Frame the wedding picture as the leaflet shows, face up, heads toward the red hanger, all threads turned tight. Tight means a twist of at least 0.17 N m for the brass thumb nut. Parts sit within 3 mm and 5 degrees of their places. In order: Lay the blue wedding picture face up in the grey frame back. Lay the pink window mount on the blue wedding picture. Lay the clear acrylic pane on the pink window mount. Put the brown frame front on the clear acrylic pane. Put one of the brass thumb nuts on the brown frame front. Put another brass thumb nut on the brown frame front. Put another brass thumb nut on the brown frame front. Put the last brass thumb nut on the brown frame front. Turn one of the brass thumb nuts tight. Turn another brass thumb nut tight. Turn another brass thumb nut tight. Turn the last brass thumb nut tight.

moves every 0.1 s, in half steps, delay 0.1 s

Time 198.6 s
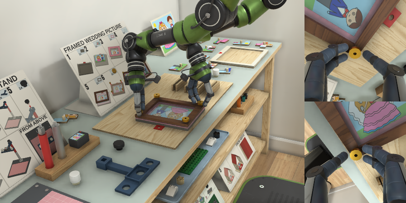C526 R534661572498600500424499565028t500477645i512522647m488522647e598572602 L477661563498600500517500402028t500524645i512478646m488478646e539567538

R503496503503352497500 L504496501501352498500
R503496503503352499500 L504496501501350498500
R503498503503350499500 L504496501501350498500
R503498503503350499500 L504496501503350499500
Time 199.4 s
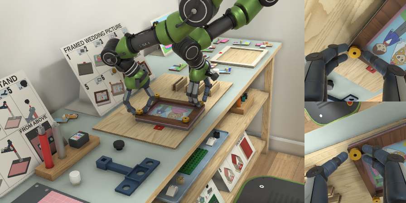C526 R534661572500600499445499416028t500477645i512522647m488522647e597570593 L477661563499600498596501529028t500524645i512478646m488478646e535567530

R501498503502350501500 L501498503504350501500
R501498503501350503500 L501498504504350501500
R501498503501350503500 L501498503504350501500
R502498501501350504500 L501498503503350503500
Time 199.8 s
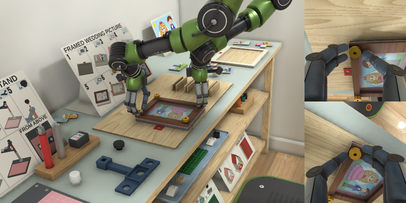C526 R534661572501600499527499404028t500477645i512522647m488522647e609575598 L477661563500600498541502591028t500524645i512478646m488478646e548574523

R500498500501350504500 L500498500501350503500
R500500500499358504500 L499498502501358504500
R500500500499370504500 L499498502503370505500
R500502500499384504500 L497500503502382507500
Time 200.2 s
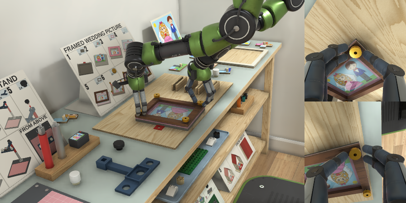C526 R534661572502600501585499447028t500477645i512522647m488522647e619577603 L477661563502600498469503595028t500524645i512478646m488478646e559576521

R498500499499416504500 L497500503502416507500
R498500499499452504500 L497498503503452505500
hold
hold
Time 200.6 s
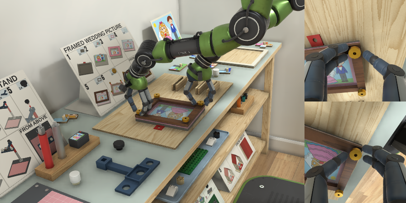C526 R533661572500600501600500499028t500477645i512522647m488522647e625578607 L476661564500600500424500565028t500524645i512478646m488478646e565577520

hold
hold
R502498501497500501500t500504500i500494500m500495500 Lt500496500i500504500m500504500
R502498501497502501500 L502500501500502500500
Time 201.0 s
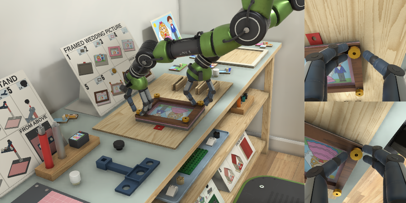C526 R533661572500600500600500500027t500477645i512521647m488522647e625578608 L476661564500600500423500564027t500523645i512479646m488478646e565578519

R502498501497506501500t500504501m500495500 L502500501500506500500t500496500i500504500m500504500
R502498501500512500500t500504501i500496500m500496500 L503500499500512500500t500496500i500504500m500504500
R502500501500528500500t500501499i500497499m500499499 L503498499500528500500t500499500i500501500m500501500
R502500501500550500500t500504498i500495498m500497499 L503498499500550500500t500497499i500503499m500502499
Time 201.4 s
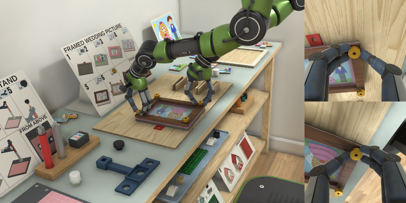C526 R534661572500600500600500494018t500482646i512517647m488517647e625578607 L477661564500600500427500569019t500519645i512482647m488483646e565577519

R502500501500580500500t500505497m500496498 L502498501500580500500t500494497i500505498m500504498
R502498501500604500500i500495498m500495498 L502500501500604500500t500492497i500506498m500505498
R500498500500624500500t500506498 L502498501500624500500t500491497i500506498m500505498
R502498501500638500500m500495499 L504498501502638501500m500505499
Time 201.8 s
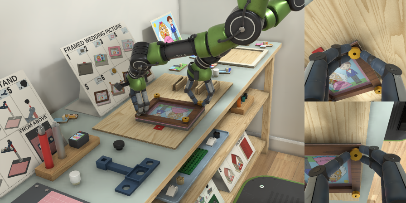C526 R534661573500600499588499453017t500482645i512515646m488516646e622578605 L477661563500600499463501593016t500518644i512484646m488484645e561577520

R502498501501646498500t500508497i500494498m500495498 L502496501502646501500t500491497i500506498m500506499
R502498501501648498500m500494498 L502498501503648499500
R503498499501648498500 L503498499501648498500
R503496499501648498500t500509497i500493498m500494498 L503498499499648497500m500506498
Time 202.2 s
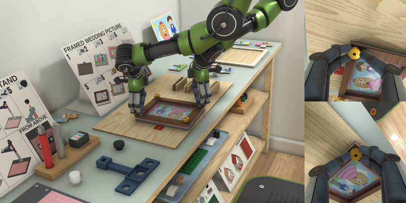C526 R534662573499600498515499401016t500482644i512515646m488516646e607574596 L477662564499600500552501586016t500517644i512484646m488484646e545572525

R503496499501648496500 L503496499499648497500
R503496499501650496500 L503496499499648497500
R503496499499650496500 L501496498499648497500
R503498499499650497500 L501498498498650499500
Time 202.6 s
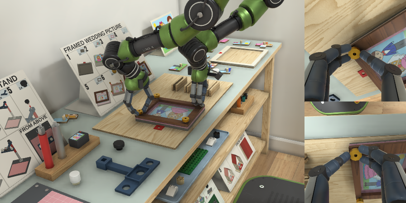C526 R534662573499600500436499423016t500482644i512515646m488515646e594569593 L477662563499600500598501518016t500517644i512484646m488485646e532565532

R501498498499648497500 L501498498498650499500
R501498498497648497500 L501498498498650499500
R501498496497648497500 L501498498497650501500
R501498496496650499500 L500498500497650501500
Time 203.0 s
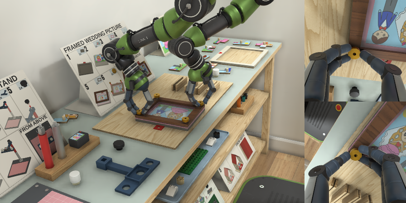C526 R534662572499600501400499497016t500482644i512515646m488515646e591568597 L477662563500600501578501438016t500517644i512484646m488485646e530562539

R501498496496650499500 L500498500497650503500
R501496498496650501500 L500498500497650503500
R499496497498650499500 L500498500497650503500
R499498497498650499500 L500498500497650503500
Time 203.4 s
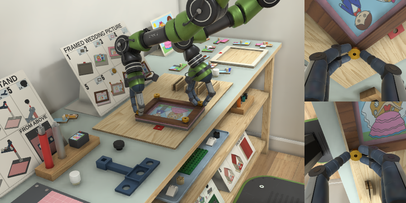C526 R534662572500600501432499573016t500482644i512515646m488516646e600573603 L477662563501600501506501400016t500517644i512484646m488485646e541568537

R499498497498650499500 L498498499499650502500
R501498498497648501500 L497498501499650502500
R500498500497648501500 L499500502501650504500
R500498500497648501500 L499500502501650504500
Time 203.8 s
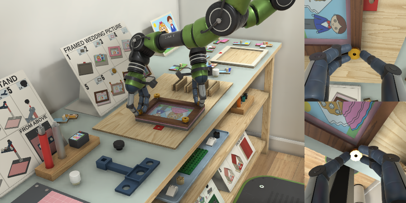C526 R534662572501600501510499599016t500482644i512515646m488516646e615577607 L476662563502600500429501430016t500517644i512484646m488485646e554574530

R498498499497638501500 L499498502501640504500
R498498499499624504500 L499498502501626504500
R498498499499608504500 L499498502503612505500
R499496497499578504500t500505499i500496499m500495499 L499498502503580505500
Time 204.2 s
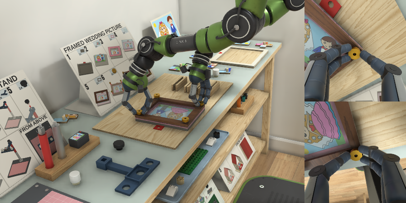C526 R534662572501600500570499571016t500483644i512515646m488516646e623578608 L476662563502600499401502489016t500517644i512484646m488485646e561577524

L500498500503546505500
Ri500495498
Rt500506498i500493497m500493497
R500498500500502500500t500507498i500492497m500492497
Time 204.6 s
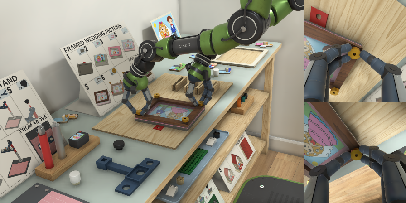C526 R533661572500600500586500551016t500483645i512516647m488517646e626578609 L476662563500600499401500516016t500517644i512484646m488485646e564577521

Rt500507497i500492497m500491497
hold
Ri500492497
R503498499500498500500t500504498i500495498m500495498 Lt500495499i500504499m500504499
R503498499500494500500t500501500i500499500m500499500 L502498501500496500500t500499500i500501500m500501500
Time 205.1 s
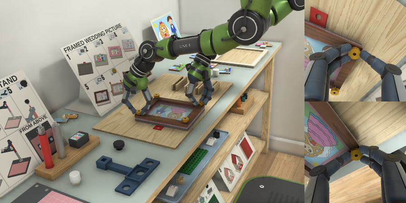C526 R533662572500600500586501550016t500483644i512516646m488516646e626578609 L476662563500600500401500516016t500517644i512484646m488485646e565577521

R503496499500484500500t500499500i500501500m500501500 L502496501500486500500t500501500i500499500m500499500
R503494499500466500500t500498500i500503500m500503500 L502494501500466500500t500502500i500497500m500497500
R503494499500442500500t500496500i500504500m500504500 L503494499500442500500t500503500i500497500m500497500
R504496499500414500500m500504500 L503494499500414500500i500497500
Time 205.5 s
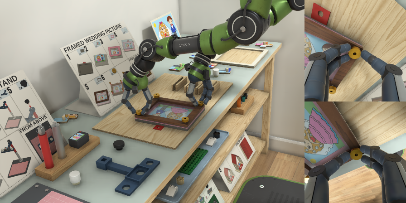C526 R533661572500600500577500564021t500480645i512519647m488519646e625578609 L476661563500600500400500501021t500520645i512482646m488482646e564577522

R505498497500392500500i500504500 L503496499499392502500m500498500
R503498499498374499500t500498500 L500496500499374502500t500501499
R501498498497362501500 L500498500497362501500
R501498498498354499500 L500496500497354501500t500500499
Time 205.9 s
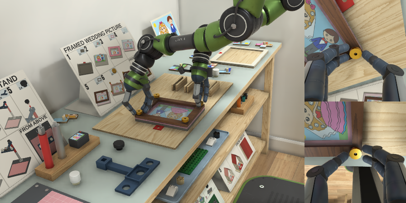C526 R534661572500600501522500598027t500477645i512522647m488522646e617577607 L476661563500600501421501439025t500522644i512480646m488480646e557575528

R503498499498352499500t500499501 L501496498498352499500t500499500i500499500m500499500
R503496499500350500500 L503496499498352499500t500501501m500498500
R504496501500352500500 L503496499498352499500i500498500
R504498501501352498500 L504496499499352497500
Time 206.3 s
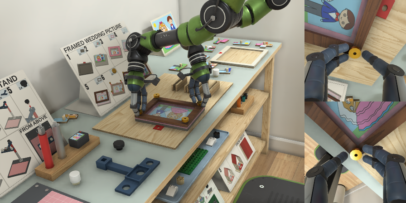C526 R534661572498600499441499581029t500476646i512523647m488522646e603574604 L476661563499600500493500400026t500523645i512479646m488479646e544570536

R506498502503352499500 L504496499499350497500m500499501
R504498501503350499500 L504496499501350498500
R504498501503350499500 L504496501501350498500
R503498503504350499500 L506496502501352498500
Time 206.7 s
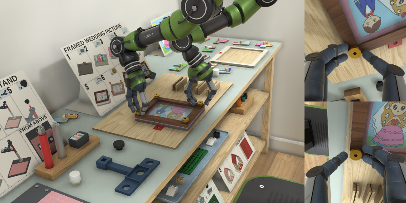C526 R534661572498600498402499520029t500476646i512523647m488522646e594570600 L476661563498600499563501422028t500523645i512478646m488478647e534565539

R503496503504352499500 L506494502503352497500i500500501
R503496503504352499500 L504496501503350499500
R503498503504352501500 L503496503503350499500t500501500
R503498503504350501500 L501498503503350499500
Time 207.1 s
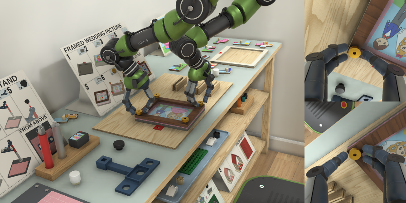C526 R534661572500600498427499431029t500476646i512523647m488522646e593568593 L477661563499600498600501506028t500523645i512478647m488478647e531564534

R501498503503350503500 L501496503504350501500
R501498503503350503500 L501498503504350501500
R502500501501350503500 L503498503504350501500
R502498501501350503500 L501498503504350501500
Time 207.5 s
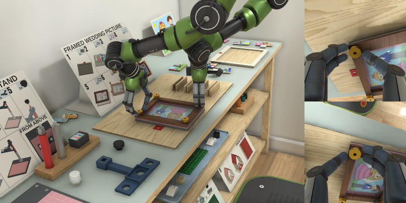C526 R533661572500600498504498400029t500476646i512523647m488522646e604573595 L477661563500600498561502579029t500524645i512478647m488478647e542571526

R502498501501350503500 L501496503503350503500
R499498502501352504500 L499496502501350503500
R500498500501352504500 L499498502501352503500
R500500500500362506500 L499498502503362505500
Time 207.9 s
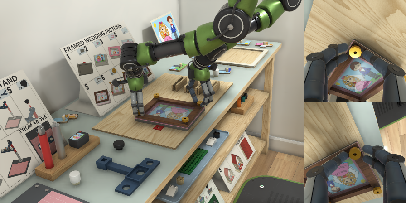C526 R533661572502600499578498437029t500476646i512523647m488522646e617577602 L477661563502600498481502598029t500524645i512478647m488478647e556576521

R500500500498374506500 L499498502503374505500
R500500500498394506500 L497498503502394507500
R498498499498430506500 L497498503503430505500
hold
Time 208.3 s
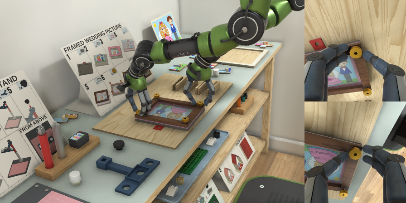C526 R533661572500600500600500496029t500476646i512523647m488522646e624578607 L476661563501600499427501568029t500524645i512478647m488478647e564577520

L499498502501488503500
hold
L502498501
Rt500503500i500498500m500499500 Lt500499501i500503500m500503500
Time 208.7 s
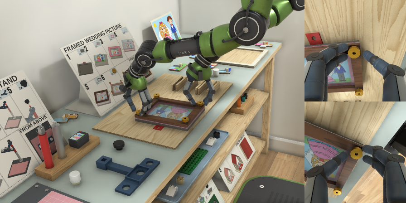C526 R533661572499600500600501501029t500476646i512523647m488522646e625578608 L476661564500600500423500564029t500524645i512478647m488478647e565577520

R504500501501500498500t500511500i500490500m500490500 Lt500491501i500511500m500511500
Rt500505498i500496499m500497499 L503498499t500489500
R502500501501502498500t500502500i500498500m500499500 L503498499500502500500t500494500i500506500m500506500
R502500501501506498500t500504498i500497499m500498499 L503496499500504500500t500497499i500504499m500503499
R502498501500518500500t500515495i500489497m500490497 L502498501500516500500t500489495i500510496m500509496
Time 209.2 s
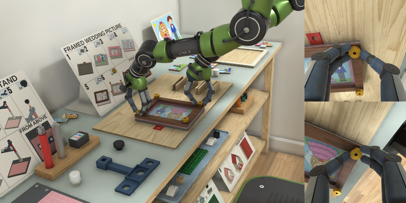C526 R533661572500600500600500500020t500481645i512518647m488518646e625578607 L476661563500600500423500564017t500518647i512484648m488484648e565577519

R502500501500532500500t500523490i500482494m500483494 L502500501500532500500t500481491i500516493m500515493
R504500501500560500500t500526488i500480492m500481493 L502500501498562499500t500478490i500518492m500517493
R504502501500590500500m500482493 L503500499500592500500t500477489i500519491m500517492
R506502502501616498500t500524488 L504500501500616500500t500476488i500520491m500519492
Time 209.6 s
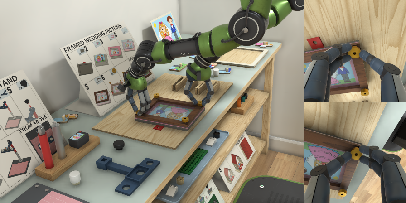C526 R533661572501600499598499478013t500485645i512516646m488514646e622578606 L476661563500600499439501579014t500517645i512485647m488486647e562577520

R506502502503632499500m500484493 L502498501502630501500
R506502502503638499500 L504498501502638501500t500475487m500519491
R506502502503642499500 L502498501503642499500i500520491
R506502502503642499500 L502498501503642499500
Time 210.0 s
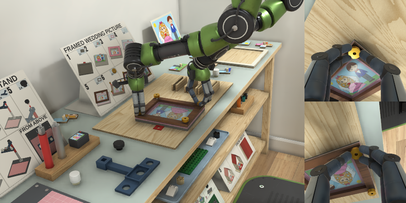C526 R533661572500600499558499419013t500485645i512516646m488514645e612576599 L477661564499600498508502600014t500516645i512485647m488486647e551575523

R506502500503642499500 L503498499501642498500t500476488i500521491m500520491
R506502500503642499500 L503498499501642498500
R505500497501642496500 L503498499499642497500
R505500497501642496500 L503498499499642497500
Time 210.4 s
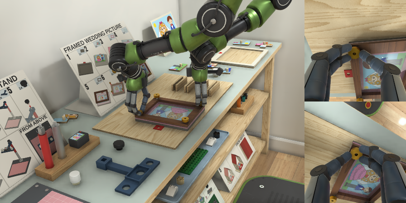C526 R534661573499600499481499402013t500484645i512516646m488514645e599571593 L477662563498600500578502563014t500516645i512485647m488486646e537569528

R505500497501642496500 L503498499499642497500
R505500497501642498500 L503498499499642497500
R503500497501642498500 L503498499497642497500
R503500497499642497500 L503498499496642499500
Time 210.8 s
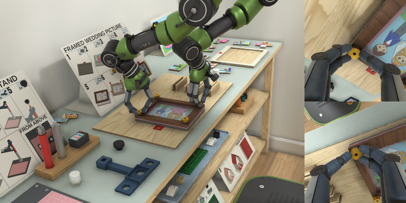C526 R534661573499600500416500445013t500485645i512516646m488514645e591568594 L477662563499600501599501487014t500516645i512485647m488486646e529563536

R501502496499642497500 L503498499496642499500
R501502496498642499500 L503498499498644499500
R501502498498644499500 L503498499497644501500
R499500497498644499500 L503498499497644501500
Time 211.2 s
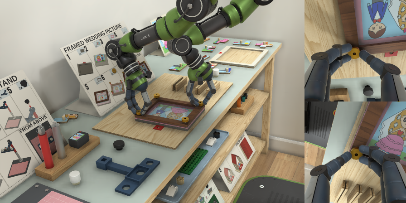C526 R534661572500600501402500522013t500484645i512516646m488514645e593570599 L477661563500600501559501420014t500516645i512485647m488486646e534565539

R499500497498644499500 L502498501497642501500
R498500499498644499500 L500500500497642501500
R498502499499644502500 L500500500497644501500
R498502499499644502500 L502500501497644503500
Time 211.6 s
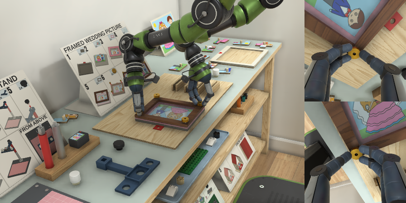C526 R534661572501600501449500586013t500484645i512516646m488514645e605574605 L476661563501600501483501401013t500516645i512486647m488486646e546571535

R497502501499644502500 L502500501499644504500
R497502501497632501500 L502500501499632504500
R499502502497614501500 L502500501499614504500
R504502501499582502500t500523489i500484493m500480492 L503498499499582504500i500522490m500516493
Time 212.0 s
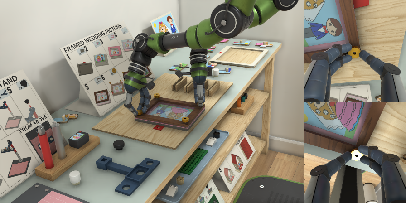C526 R533661572501600501524499597013t500485644i512512646m488518646e617577607 L476661563501600500419501442012t500516645i512484647m488489645e557576527

R506502500499548502500t500521490i500489495m500476490 L503498497499548504500i500525489m500512495
Ri500491495m500478491 Li500527488m500505498
Lt500478489i500528487m500502500
Lt500482492i500528487m500506497
